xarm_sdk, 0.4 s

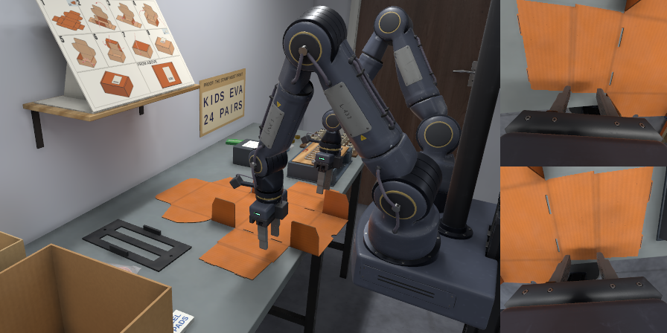R 365 -184 55, 0 14 -99, -1 -99 -14, 50. L 365 184 54, 0 -13 -99, 0 -99 13, 50. Base. Camera -51 1020 613, 46 -81 -37, -86 -51 3
right.set_servo_cartesian([365.0, -184.4, 54.5, -172.2, 0.3, -0.5])
right.set_gripper_position(384)
left.set_servo_cartesian([365.2, 183.7, 54.1, 172.6, 0.0, -0.2])
left.set_gripper_position(383)
base.move(0.0, 0.0, 0.0)

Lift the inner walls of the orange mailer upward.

right.set_servo_cartesian([369.9, -271.7, 35.7, -174.7, 0.0, -0.5])
left.set_servo_cartesian([370.2, 270.9, 36.2, 174.6, 0.2, -0.2])
